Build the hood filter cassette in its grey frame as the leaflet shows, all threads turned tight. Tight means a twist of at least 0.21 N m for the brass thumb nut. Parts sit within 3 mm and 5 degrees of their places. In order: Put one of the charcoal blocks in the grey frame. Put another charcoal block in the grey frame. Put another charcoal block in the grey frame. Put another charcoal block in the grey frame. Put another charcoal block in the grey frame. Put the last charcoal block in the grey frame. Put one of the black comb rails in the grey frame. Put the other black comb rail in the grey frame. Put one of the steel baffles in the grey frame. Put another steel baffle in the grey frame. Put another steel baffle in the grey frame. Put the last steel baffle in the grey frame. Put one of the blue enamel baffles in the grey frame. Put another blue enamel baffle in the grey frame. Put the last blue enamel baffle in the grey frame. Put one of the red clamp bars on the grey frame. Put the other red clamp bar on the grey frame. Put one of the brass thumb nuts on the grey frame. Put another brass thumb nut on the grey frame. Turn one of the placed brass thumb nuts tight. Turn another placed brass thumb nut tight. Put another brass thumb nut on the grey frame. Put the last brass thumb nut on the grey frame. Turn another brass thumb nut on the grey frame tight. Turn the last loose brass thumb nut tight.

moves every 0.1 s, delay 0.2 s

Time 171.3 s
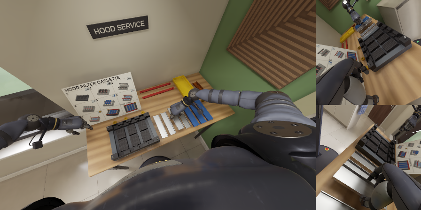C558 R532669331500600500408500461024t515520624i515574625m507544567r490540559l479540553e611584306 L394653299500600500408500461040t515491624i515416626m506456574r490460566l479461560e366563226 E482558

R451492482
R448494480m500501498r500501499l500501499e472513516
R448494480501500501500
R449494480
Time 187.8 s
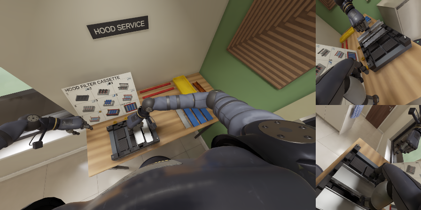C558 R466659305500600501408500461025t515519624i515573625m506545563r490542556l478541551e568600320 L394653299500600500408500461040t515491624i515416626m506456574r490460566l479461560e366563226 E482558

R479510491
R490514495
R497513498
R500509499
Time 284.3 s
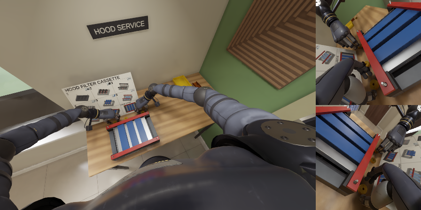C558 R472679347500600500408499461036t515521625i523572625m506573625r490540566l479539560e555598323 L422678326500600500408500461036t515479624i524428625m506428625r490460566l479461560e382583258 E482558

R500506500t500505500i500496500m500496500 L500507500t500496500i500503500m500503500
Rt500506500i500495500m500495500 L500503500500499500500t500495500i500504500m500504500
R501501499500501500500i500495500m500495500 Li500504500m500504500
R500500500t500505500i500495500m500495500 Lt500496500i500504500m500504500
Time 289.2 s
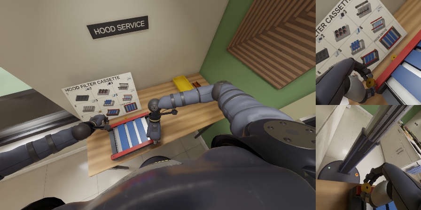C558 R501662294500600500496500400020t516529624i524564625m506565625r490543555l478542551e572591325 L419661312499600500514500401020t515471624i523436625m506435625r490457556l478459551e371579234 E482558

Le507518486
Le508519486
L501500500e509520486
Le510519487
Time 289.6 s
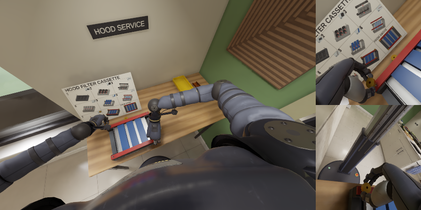C558 R501662294500600500496500400020t516529624i524564625m506565625r490543555l478542551e572590325 L418661312499600500514500401020t515471624i523436625m506435625r490457556l478459551e374587228 E482558

Le512519487
Le514521486
Le515522486
Le517522487
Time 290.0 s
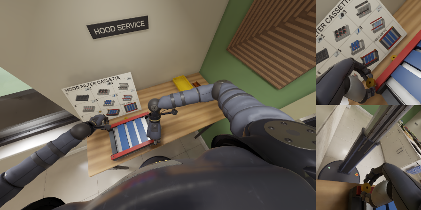C558 R501662294500600500496500400020t516529624i524564625m506565625r490543555l478542551e572590325 L419661312500600500514500401020t515471624i523436625m506435625r490457556l478459551e378595221 E482558

Le519522488
Le521522488
Le517517491
hold
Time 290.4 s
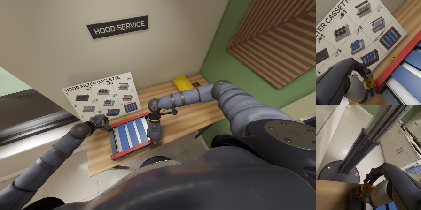C558 R501662293500600500496500400020t516529624i524564625m506565625r490543555l478542551e572590325 L419661312500600500514500401020t515471624i523436625m506435625r490457556l478459551e386604216 E482558

hold
R500500502 L499502501
R500501503 L498503501
R501502502 L500503501
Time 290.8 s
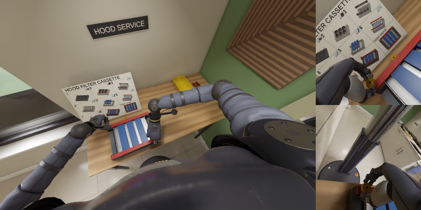C558 R501662294500600500496500400020t516529624i524564625m506565625r490543555l478542551e572590325 L419661312499600500514500401020t515471624i523436625m506435625r490457556l478459551e390609213 E482558

R501502501 L501502500
L501501500
R499501500 L499501500
hold
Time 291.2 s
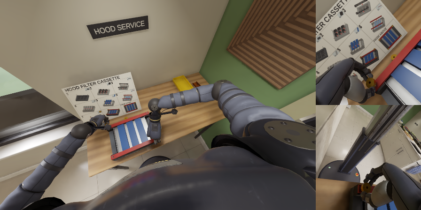C558 R501663294500600500496500400020t516529624i524564625m506565625r490543555l478542551e572591325 L418663312499600500514500401020t515471624i523436625m506435625r490457556l478459551e390609213 E482558

R499501499 L499501499
hold
R500501498 L500501498
hold
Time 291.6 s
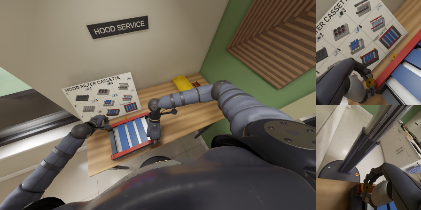C558 R501663294500600500496500400020t516529624i524564625m506564625r490543555l478542551e572591325 L418663312499600500514500401020t515471624i523436625m506435625r490457556l478459551e390609213 E482558

R501502499 L501502499
R501502500 L500501501
Ri499495499 L500501501
R500502500 L500500501
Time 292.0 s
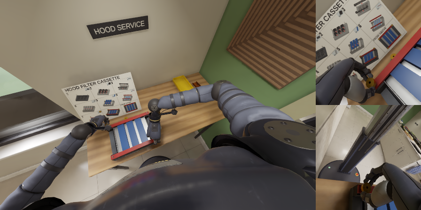C558 R501663294500600500496500400020t516529625i524564625m506564625r490543555l478542551e572591325 L418663312499600500514500401020t515471624i523436625m506435625r490457556l478459551e390609213 E482558

hold
hold
R501501500
R501499500
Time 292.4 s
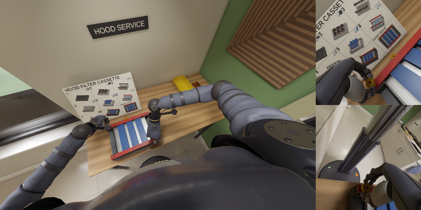C558 R501663294500600500496500400020t516529624i524564625m506564625r490543555l478542551e572591325 L418664312499600500514500401020t515471624i523436625m506435625r490457556l478459551e390609213 E482558

R500498500
R500497500
R500497500
hold
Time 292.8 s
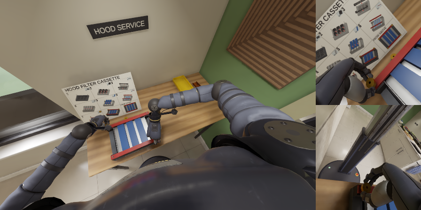C558 R501663294500600500496500400020t516529624i524565625m506564625r490543555l478542551e572591325 L418664312499600500514500401020t515471624i523436625m506435625r490457556l478459551e390609213 E482558

hold
hold
R500501501
R500502501
R500502501
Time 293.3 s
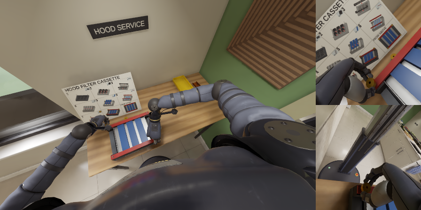C558 R501662294500600500496500400020t516529624i524565625m506564625r490543555l478542551e572590325 L418664312499600500514500401020t515471624i523436625m506435625r490457556l478459551e390609213 E482558

R500502501
R499501500 Lm500506498
R498501498
R499501498
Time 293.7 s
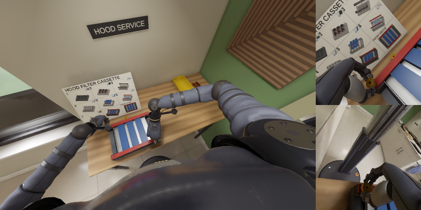C558 R501663295500600500496500400020t516529624i524565625m506564625r490543555l478542551e572591325 L418664312499600500514500401020t515471624i523436625m506435625r490457556l478459551e390609213 E482558

R501501498
R502501498
R502501499
R502502500
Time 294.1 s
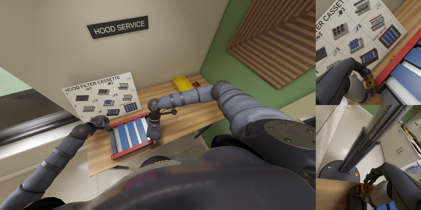C558 R501663294500600500496500400020t516529624i524564625m506564625r490543555l478542551e572591325 L418664312499600500514500401020t515471624i523436625m506436625r490457556l478459551e390609213 E482558

R500502501
hold
R499500501
hold
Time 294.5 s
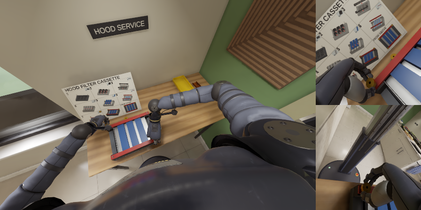C558 R501664294500600500496500400020t516529624i524565626m506564625r490543555l478542551e572591325 L418664312499600500514500401020t515471624i523436625m506436625r490457556l478459551e390609213 E482558

R500500501
hold
hold
R500501501 L500501500
R500503501 L500503500
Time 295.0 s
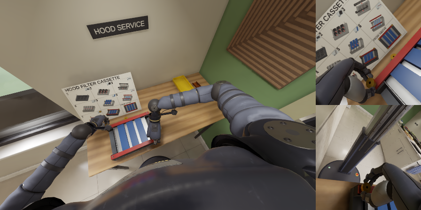C558 R501664294500600500496500400020t516529624i524565626m506565625r490543555l478542551e572591325 L418664312499600500514500401020t515471624i523436625m506436625r490457556l478459551e390609213 E482558

R500504501 L500504500
R499504502 L500503501
L500502501
R500501502500502500500t499510497i499493498m499492497 L500501501500501500500
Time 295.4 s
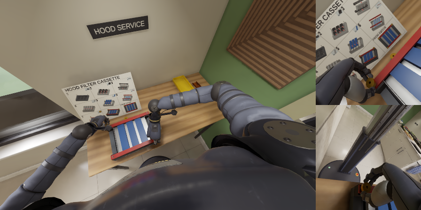C558 R501665294500600500496500400020t516530624i524565626m506565625r490543555l478542551e572592325 L418665312499600500514500401020t515471624i523436625m506436625r490457556l478459551e391610213 E482558

R500501502500511500500 L500501501500511500500
R500501502500521500500 L500502501499523500500
R500501502501531500500 L500502501499533500500
R501501502501538500500e534498487 L500501501500539499500e471464519
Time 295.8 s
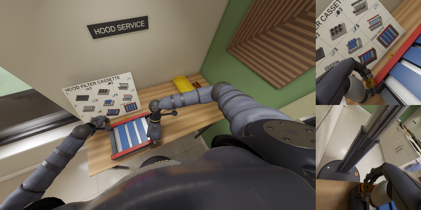C558 R501665294501600499489500401020t516530624i524565626m506565625r490543555l478542551e573592324 L418665312499600500507500400020t515472624i523436625m506436625r490457556l478459551e389608214 E482558

R501501503500539501500 L500501501500540499500e472460527
R501501503500538501500 L499501501500538499500e478463531
R501501503500537500500 L498501501499537500500
R501501502500537500500e528509474 L498501501499538500500
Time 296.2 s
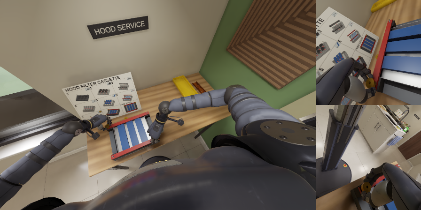C558 R501666295501600500442500419020t515530624i524565626m506565625r490543555l478542551e587592319 L419665312499600500454499411020t515472624i523437625m506437625r490457556l478459551e377594222 E482558

R501501502501539500500 L500501501500541499500
R502501502501542500500e525517462 L500501502500543499500
R502501501501544500500 L500501502499546499500
R502501501501546500500 L500501501499548500500t497491498e515504541
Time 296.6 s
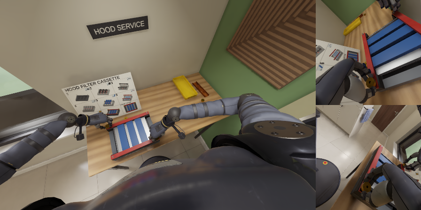C558 R501665294500600499407500463020t515530624i524566626m506565625r490543555l478542551e598595309 L418665312499600500413499451020t517471624i524436625m506436625r490457556l478459551e375589233 E482558

R501501501500549500500 L500501501499550500500
R501501501501551500500 L500501501499552500500
R501501501501552500500 L501501501499554500500
R501501501501552500500 L501501501499554501500e523495541
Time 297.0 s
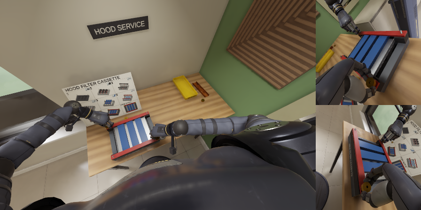C558 R502666294500600499405500530020t515530624i524565625m506565625r490543555l478542551e605607288 L418665312500600501402500520020t516471624i524435625m506436625r490457556l478459551e382591249 E482558

R501501500501551499500 L501501501499554501500
R501501500501551499500 L501500501499553501500
R500501500501551499500e447522449 L501500501499544501500
R500500500500550499500 L501500501499532501500
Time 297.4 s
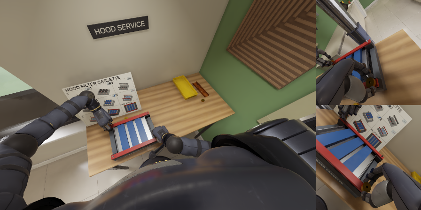C558 R502666293499600500453500588020t516530624i524565625m506564625r490543555l478542551e594622261 L418665312501600501447500585020t516471624i524435625m506436625r490457556l478459551e391590266 E482558

R500500500500541499500 L501501501500518501500
R500500500500530499500t501511497m501495498
R501500500501516500500e481503493
R501500500500505500500
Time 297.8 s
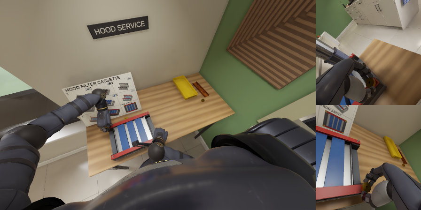C558 R502666293499600500523500597020t516529624i524565625m506564625r490543555l478542551e572629241 L419666312500600500494500600020t515471624i523435625m506435625r490457556l478459551e395588271 E482558

L501500501
hold
Rt500509498i499494499m499495498 L500501501500500500500t499494499i500504499m500505498
R500501501t500503499i500498499m500498499 L500501500t500498499i500502499m500502499
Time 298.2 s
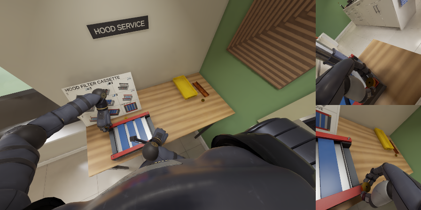C558 R501665293499600500538500592020t517529624i524565625m507564625r490543555l478542551e566630238 L418665312500600500495500600020t515470624i524435625m506435625r490457556l478459551e395588271 E482558

R500501503500497500500t500499500i500501500m500501500 L500501500500498500500t500501500i500499500m500499500
R500500502500488500500t500498500i500502500m500502500 L500501500500488500500t500502500i500498500m500498500
R499500502500476500500t500498500i500504500m500504500 L500501500500477501500t500503500i500496500m500497500
R500500502500462500500t500497500i500505500m500505500e545493528 L500500500500463501500t500504500i500496500m500496500e490502487
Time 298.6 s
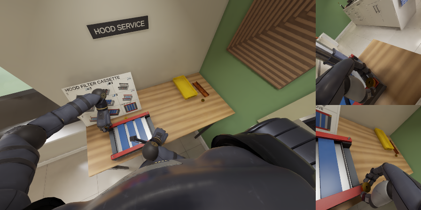C558 R501666293500600500537500593022t517528624i524565625m507564625r490543555l478542551e566630239 L418665312500600500494500600022t515472624i524435625m506434625r490457556l478459551e395588271 E482558

R500500501500451500500t500497500 L500500499500451500500
R500500500500446501500e559478552 L500500499500446500500r500502502l500501502
R500500499500445501500t500499500 L500500499500445500500i500499500r500502506l500502505
R500499500500444500500t499500500r500498504l500498503 L499500500501445500500t500501500r500500505l500501504
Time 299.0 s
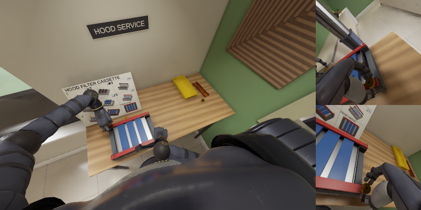C558 R501666294500600500485500599030t517524624i524570625m507569625r490543555l478542551e584627250 L418665312499600500444500583030t515475624i524431625m506430625r490457556l478459551e391590265 E482558

R500499500499444500500t499500500l500499503 L499500499501445499500r500501503e476499454
R500499500499445501500r500498507l501498506 L500500499501446499500r500500502l501500502
R500500500499447501500t499500500r500500504l501499503 L500500499501447500500r500500502
R500499501499452501500r500500503l501498503 L500499499501452500500r500499503l500500502
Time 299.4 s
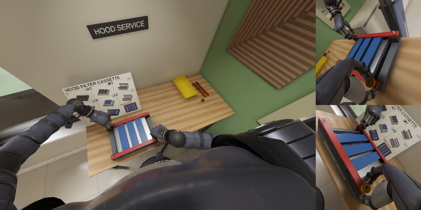C558 R501666294501600501416500555032t516523624i524571625m507570625r490541558l478541553e602614277 L418666312499600500401499514031t515476624i524430625m506429625r490459561l478460555e381591247 E482558

R501499502499458501500r500500502l501499503 L501500499501458500500r500500502l500500502
R500499501499462500500r500500502 L501500499501462500500r500500502
R499499501499463500500r500500502l500500502 L502500499500464500500e498500479
R499499501499464500500r500500502 L502500499500465499500r500501501l500500501e506514476
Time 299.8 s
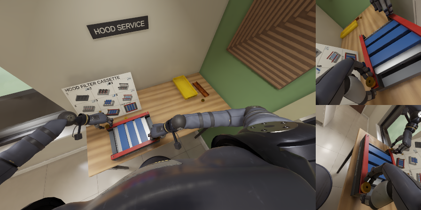C558 R501666294500600501401500485032t515523624i524571625m507570625r490541563l479539557e602599301 L418666312499600500417499444032t514476624i524430625m506429625r490459564l478460558e375589231 E482558

R499499500499464500500 L502500500501464499500r500501501e515527473
R500500499499460500500r500499501 L502500500500460500500e526540471
R500500500499455500500 L500500500500455501500
R499500500500451500500 L498500500500450501500e542546483
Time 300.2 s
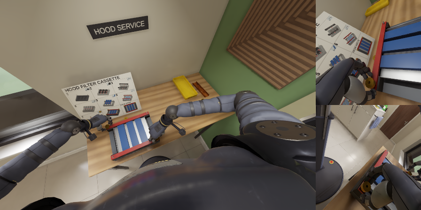C558 R501666294500600500423500436032t515523624i524571625m507570625r490541566l479539559e593593314 L419666311500600500457500410032t514476624i524430625m506429625r490460566l478460559e378594220 E482558

R499500500500447500500 L499500501500447501500
R499500500500445499500 L499501500500445501500
R499499500500445499500 L500500500500444501500
R499500500500451499500t500505500i499495500m500495500 L501500500499450501500t500496500i500505500m500505500e554531524
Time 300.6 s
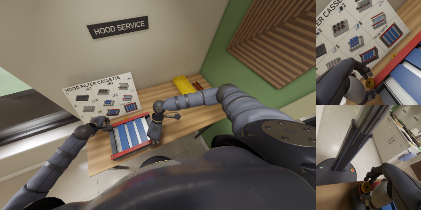C558 R501666294500600500486500401032t515523624i524571625m507570625r490540566l479539559e575593323 L418666312501600500529500404032t515476624i524430625m506429625r490460566l478460559e395614213 E482558

R500500501501462499500 L502500500499462501500
R500500501501477500500t500505500i500495500m500495500e478495504 L502500500499476501500t500496500i500505500m500505500
R500500500500490500500t500505500i500494500m500501500 L502500500499489501500t501501500i500505500m500505500
R500500500500504500500t500504500i500499500m500501500 L501500500499503500500i500505500m500505500
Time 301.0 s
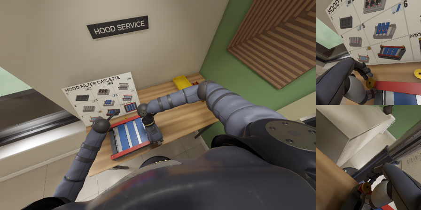C558 R501666294501600500555500416025t515527624i524567626m507567625r490540566l479539559e556592327 L418665312500600501585500447026t514474624i524433625m506433625r490460566l478460559e417627220 E482558

R500500501500518500500t500501499i500498499m500498499 L501501500499517500500i499500500m500505500
R500501500500532500500t500505498i499496498m500494498r500500499l500501499 L501501500499532500500t500496499i499502499m500501499
R501500500500545500500t501506498i499494498m500493498r500500497l501500497 L501500500499545500500t500491499i499503499m500502498r500500498l501500498e451474479
R501500500500553500500t502508498 L501500499500553499500i500504499m500503498r500500497
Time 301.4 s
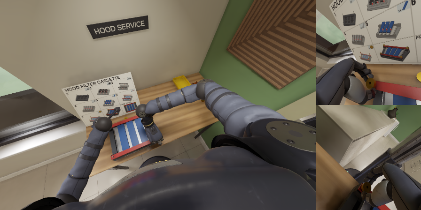C558 R501665294501600500552500415023t515530625i524567626m507568626r490540566l479539559e556591327 L418665312499600500584500446023t515475624i524436626m506437626r490460566l478460559e417627220 E482558

R501500501500555500500t502509498i499495499r500500497l501501497 L500500499500555499500t500491498i500504499m500504498l501499497
R500500501501552500500t503510498i499495499r500500497l501500497e549499484 L500500499500553499500t500491498i499505499m500505498r500500497
R500500501501548501500i499494499r500500497l500500498 L500500500500548499500i499506498m500506497r500500497l500500498
R501500501500545501500m499495498r500500497l500500498 L500500500500545499500r500500497l500500498
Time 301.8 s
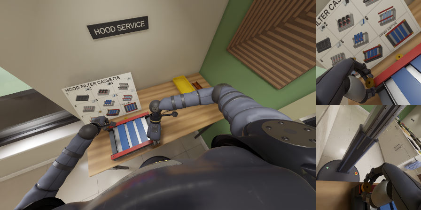C558 R501666294501600500480500402021t514530624i524565625m507565625r490540563l479539556e576594322 L418666312499600499524499403021t516472624i524436625m506436625r490460563l479460557e395613213 E482558

R501499500500541501500t501510497r500500497l500500498 L500499500500541499500t499491498m500506498r500500497l500500498e469459524
R500500500500538501500l500501498e529508474 L499499500500538499500i499505499r500500497l500499498e474461529
R500500500500537501500 L498499500500536499500e484470529
R500499500500537500500m500496499r500501498l500501499 L498499500500536499500r500499498l500499498
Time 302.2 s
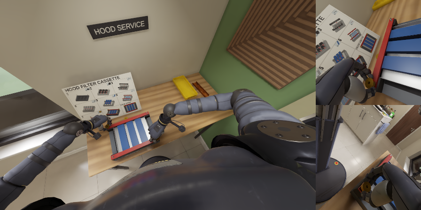C558 R501666294501600500422500437020t516530624i524566626m506565625r491540559l479540553e593593314 L419666312498600500457499410020t515472624i524437625m506437625r490460560l479460554e379596220 E482558

R500500500501537500500 L498500500499538499500
R499500499501539500500 L498500500499540499500
R499500499500545500500r499501499l500501499 L499499501500545500500i499506498r499499499l500500499
R499500500500550500500 L499499501500551500500
